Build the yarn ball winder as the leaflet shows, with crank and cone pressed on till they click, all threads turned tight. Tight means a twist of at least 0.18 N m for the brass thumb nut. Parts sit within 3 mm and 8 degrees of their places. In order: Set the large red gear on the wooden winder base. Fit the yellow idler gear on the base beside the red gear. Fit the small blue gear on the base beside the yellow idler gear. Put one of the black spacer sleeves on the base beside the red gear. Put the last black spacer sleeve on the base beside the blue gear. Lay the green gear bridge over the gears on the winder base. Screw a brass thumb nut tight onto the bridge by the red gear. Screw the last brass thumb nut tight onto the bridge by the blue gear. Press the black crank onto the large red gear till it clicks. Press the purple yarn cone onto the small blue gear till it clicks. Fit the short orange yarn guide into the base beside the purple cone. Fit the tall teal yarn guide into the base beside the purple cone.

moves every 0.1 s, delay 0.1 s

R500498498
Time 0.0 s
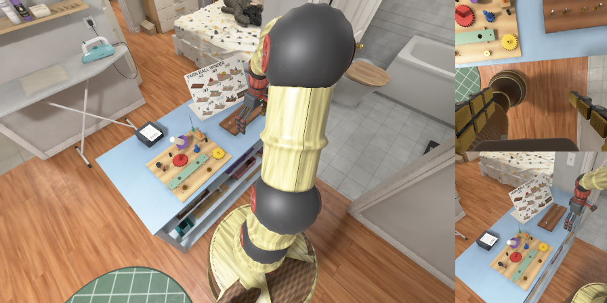C556 R531663395500600500573500568132e528536308

B502496500
B507487500
B514474500
B520462500
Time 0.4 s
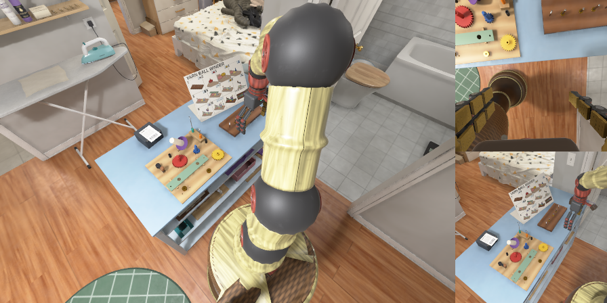C556 R531662397500600501573499568132e529536311

B525453500
B528448500
B529447500
B528449500
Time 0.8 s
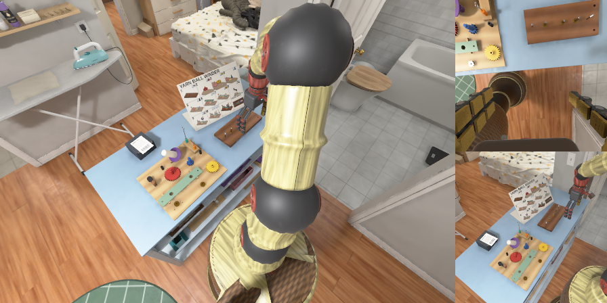C556 R530664395500600500573500568132e528536307

B525455500
B519464500
B513477500
B506490500
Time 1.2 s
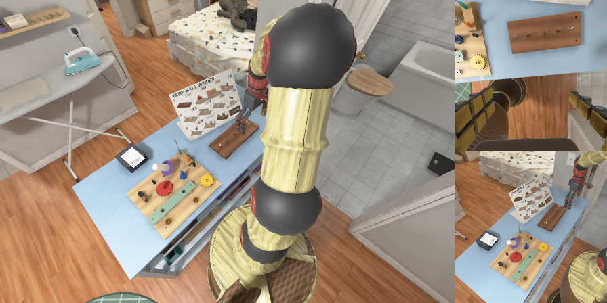C557 R530664393500600500573500568132e527536304

hold
hold
R501499500
hold
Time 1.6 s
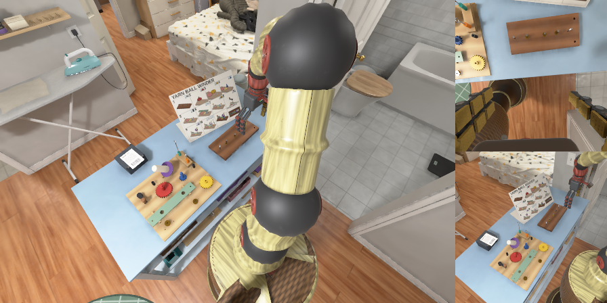C556 R530662395500600501573499568132e528536307

hold
hold
hold
hold
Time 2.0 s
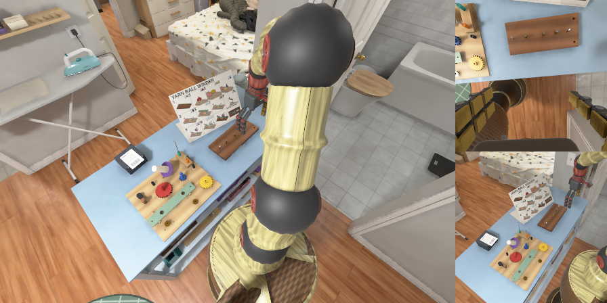C556 R531664395500600500573500568132e528536307

R489504493500500500460
R476511489500499500460
R463517483500499500460
R456519479
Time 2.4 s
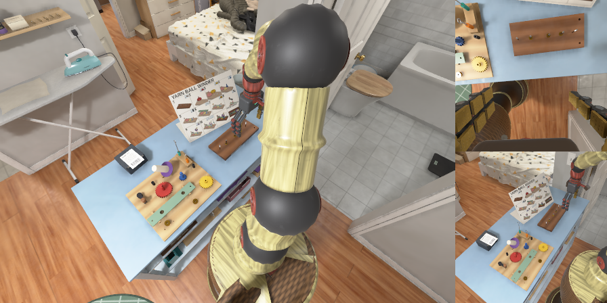C556 R521668392501600500573500569132e525536307

R453521477500499500500
R453521477500498501460
R453522477500498501460
R453522478500499502460
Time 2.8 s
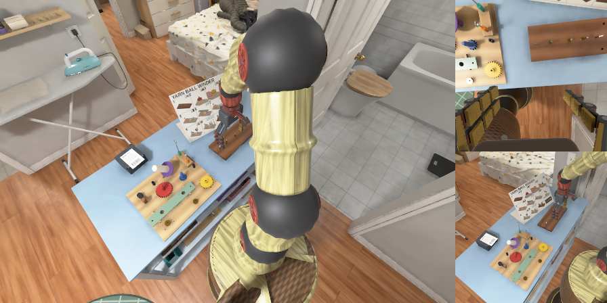C556 R504676384501600500571499570114e521537307

R453521478500499502460
R453521478500499501460
R453521478500499501460
R452522478500499501467
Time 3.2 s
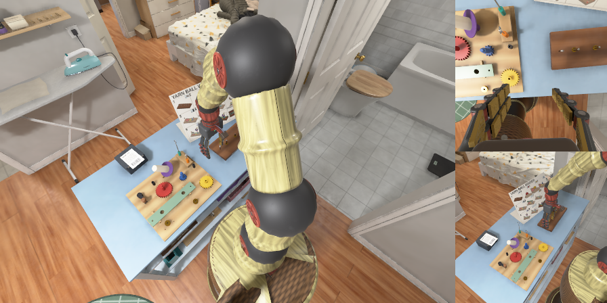C556 R482687374502600500570499571072e510541310

R453522478500499502500
R453522478
R453522478500499501500
R453521479500498501500
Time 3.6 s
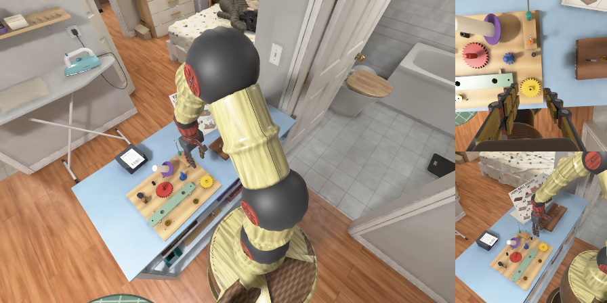C556 R464696366501600500570499572048e502544312

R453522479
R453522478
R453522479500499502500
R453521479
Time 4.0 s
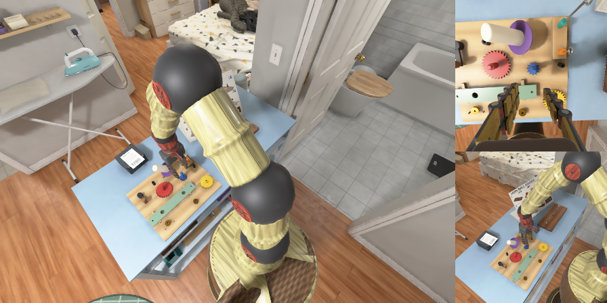C556 R444706358502600501569499573048e488551314

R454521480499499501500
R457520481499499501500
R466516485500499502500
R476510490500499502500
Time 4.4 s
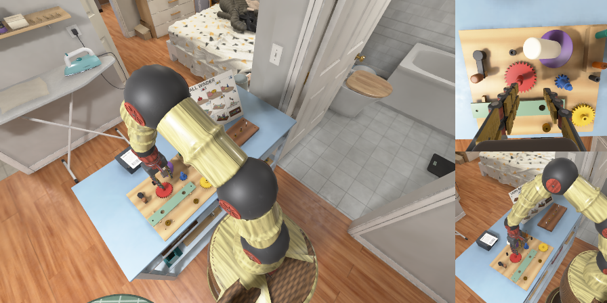C556 R426715349502600500567499574048e474559313

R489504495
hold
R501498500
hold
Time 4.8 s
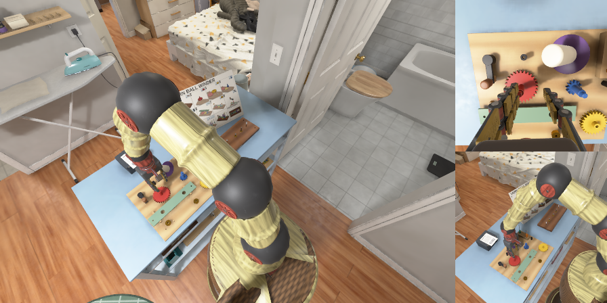C556 R421717348500600500567500574048e470562313

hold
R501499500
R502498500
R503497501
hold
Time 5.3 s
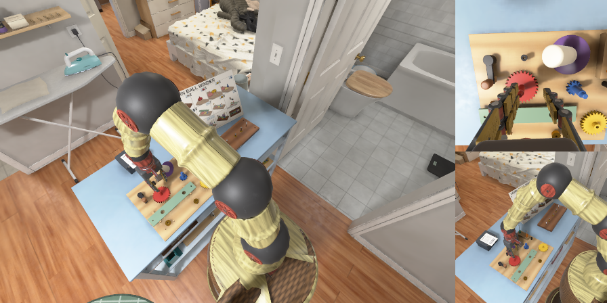C556 R421717348500600500567500574048e470562313

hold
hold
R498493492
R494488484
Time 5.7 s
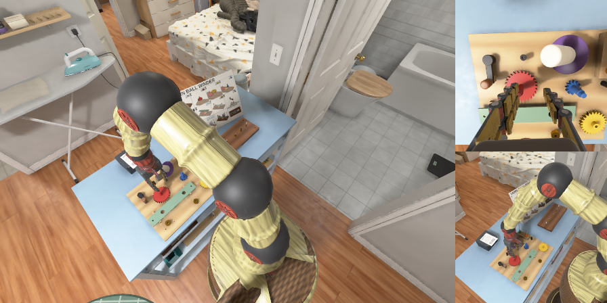C556 R421717348500600500567500574048e470561313

R494493483
R496502487
R499505493
hold
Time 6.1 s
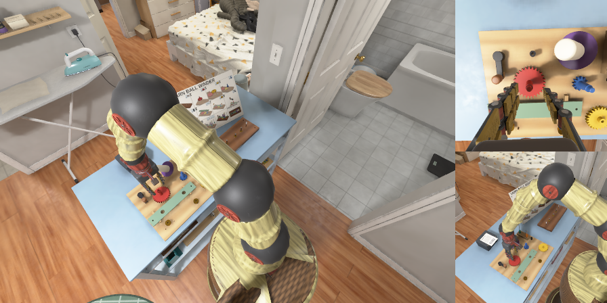C556 R418716342500600500567499574048e469561310

hold
hold
hold
hold
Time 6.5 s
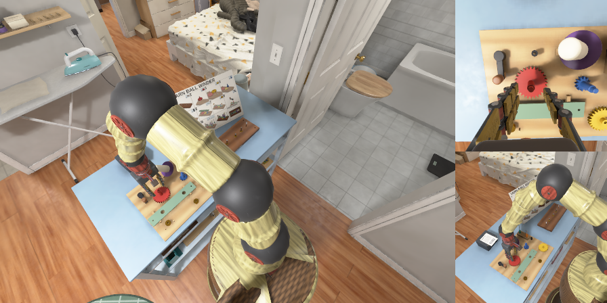C556 R418716341500600500567500574048e469560309

hold
R501498500
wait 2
R502507499500500500484
R502517500
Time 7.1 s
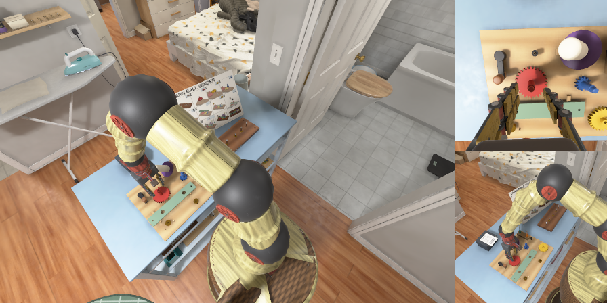C556 R418716341500600500567500574048e468561309

R502525500
R501524501
R502519500
R502512499
